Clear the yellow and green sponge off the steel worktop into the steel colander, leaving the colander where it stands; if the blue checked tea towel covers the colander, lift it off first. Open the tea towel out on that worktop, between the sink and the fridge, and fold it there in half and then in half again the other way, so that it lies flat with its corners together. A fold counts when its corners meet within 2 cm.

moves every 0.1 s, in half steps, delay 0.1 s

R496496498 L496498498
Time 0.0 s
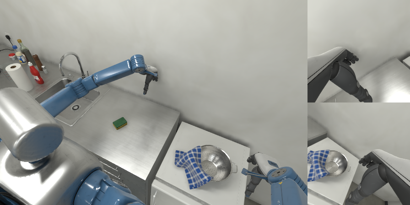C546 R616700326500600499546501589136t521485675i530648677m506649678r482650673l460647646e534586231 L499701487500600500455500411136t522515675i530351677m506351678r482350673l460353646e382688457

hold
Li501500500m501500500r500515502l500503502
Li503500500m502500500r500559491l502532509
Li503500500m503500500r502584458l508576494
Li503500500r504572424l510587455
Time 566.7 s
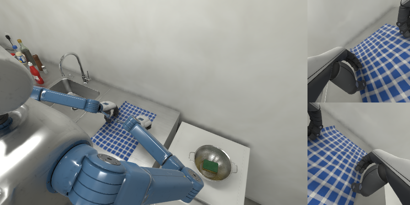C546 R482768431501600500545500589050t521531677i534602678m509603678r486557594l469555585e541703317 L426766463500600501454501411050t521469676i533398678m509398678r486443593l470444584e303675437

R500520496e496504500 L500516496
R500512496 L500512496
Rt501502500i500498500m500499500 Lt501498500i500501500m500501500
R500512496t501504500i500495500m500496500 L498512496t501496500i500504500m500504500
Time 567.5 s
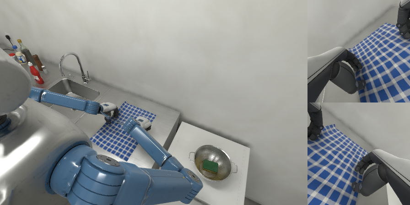C546 R482770431500600500545500589043t521534676i534597678m509599677r486557594l469555585e541704317 L427768462501600501454501411044t520466676i533402678m509402677r486443593l470444584e304676437

R498512490t501504500i500494499m500496500 L494510490t501497500i500504500m500504500
R500512490t501505500i500494500m500495500 L496510490t501497500i500504500m500504500
R500512490t501505500i500494500m500495500 L496510490m500504501
R498512490m500495500 L496510490t501498501i500504501m500504501
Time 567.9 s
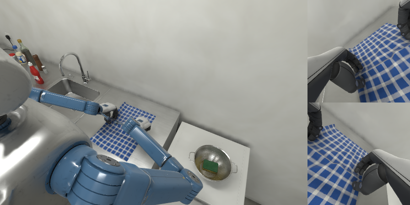C546 R481770430500600500545500589033t521538677i534590678m509594678r486557594l469555585e541704316 L426768461501600501454501411035t521462676i533406678m509406677r486443593l470444584e303676436

R497512488t501505500i500494500m500495500 L496510490t501498501m500504501
Rt501505500i500494500m500495500 L494512490t501497501i500504500m500505500
R500512490t501505500i500494500m500495500 L493512488t501496500i500506500m500506500
R498512490500500500500t501505500i500493499m500495500 L493512488t501496500i500506500m500506500
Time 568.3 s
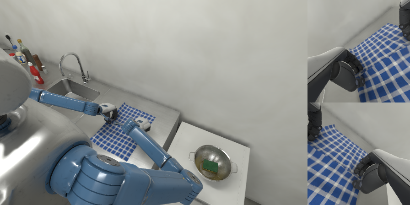C546 R481770429500600500545500589022t521542677i534584679m509587678r486557594l469555585e541704316 L426768460501600502454502411027t521458677i533410678m509411678r486443593l470444584e302676436

R498512490t500505500i500493499m500495500 L496512490t500496500i500505500m500505500
R498512490t501505500i500494500m500495500 L496512490t500496500i500506500m500505500
R500512490t501505500i500495500m500495500 L493512488t500496500i500505500m500505500
R500512490t501505500i499495500m500495500 Lt501496500i500505500m500505500
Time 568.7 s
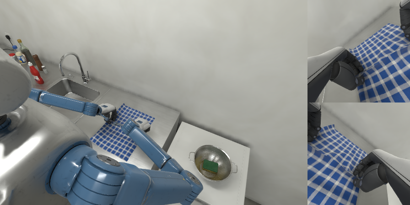C546 R480770428500600500545500589010t521548677i534577678m509582678r486557594l469555585e541705315 L425768459501600502454502411015t521453676i533417678m509418678r486443593l470444584e302676436

R498512490t500502500i499494500m500495500 L494512490t501496500i500505500m500505500
Rt500499500m500495500 Lt500496500i500506500m500505500
Rm500495500 L496512492t500495500i500501500m500505500
Rt501507499i499497499m500497499 Lt500495500m500506500
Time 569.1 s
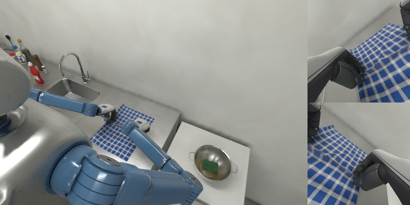C546 R480770427500600500545500589002t521551677i534572678m509577678r486557594l469555585e541705314 L425768458501600502454502411006t521450677i534423679m509423678r486443593l470444584e301676435

Rt502520494i498492497m499493496r500500497l501501497 Lt500498499i500501499m500501499
Rt503532489i496486494m499488493r500500496l501501496 Lt502486496i499510498m499506497r500500498l500500499
Rt504534486i495483493m498485492r500500496 Lt503474491i497516495m499512494r500500496l500500496
Rr500500496l501501496 Lt504466486i495519492m498516491r500500496l501500496
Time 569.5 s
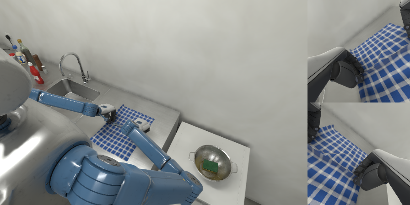C546 R479770427500600500545500589000t521553676i534571678m509575677r486557591l470556582e541705314 L425768458501600501454502411002t521448676i534424678m509425678r486443593l470444584e301676435

Rr500500496 Lr500500496l501499496
Rm500486493r500501496l501501497 Li496516493m499516491r500500496l501499496
Ri496483493r500501496l500501497 Lr500500496
Rt505534487r500501496l500501497 Li497517493m500516492r500499496l500499497
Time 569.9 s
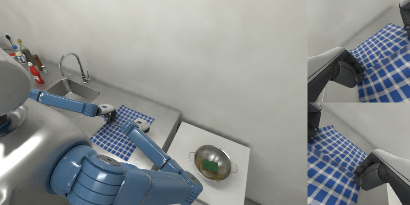C546 R479770427500600500545500589000t520553676i533570678m507574677r486557586l470557578e541705314 L425768458501600501454502411000t520445676i533426678m507426677r486443588l470443579e301676435

Rr500501496l500501497 Lr499499496l500499497
Rt504534486r500501496l500501497 Lr499499496l500499497
Rt505534486m499485492 Lr499499497l500499497
Rr499502498l500501498 Lr500498498
